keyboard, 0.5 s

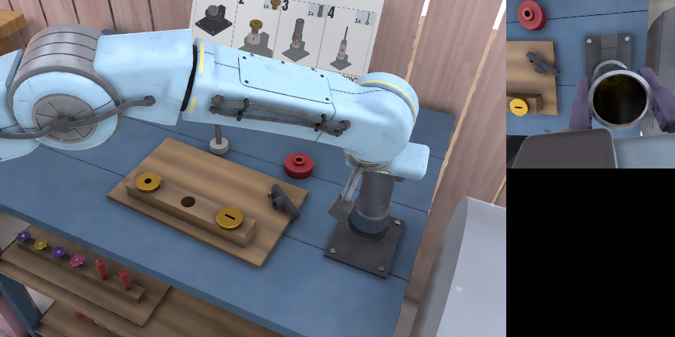R 166 502 524, 15 87 47, 95 0 -30, 48. Camera 1483, -1 69 72, 100 1 0

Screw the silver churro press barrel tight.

> d12 w12 e39 x10
